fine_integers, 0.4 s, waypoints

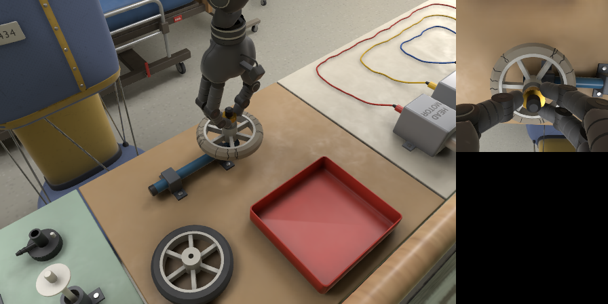R 606 226 884, -1 0 -100, -5 -100 0, 18, tips 0 -22 176, 15 19 177, -15 19 177. Camera 1031 -122 1384, -52 41 -75, 64 76 -2
60648,22588,88445,31368,-794,-100,1810,0,-2170,17592,1517,1923,17716,-1517,1857,17721

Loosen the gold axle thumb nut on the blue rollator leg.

60573,22525,88625,29018,12074,-105,310,0,-373,16891,1517,797,17313,-1517,659,17319
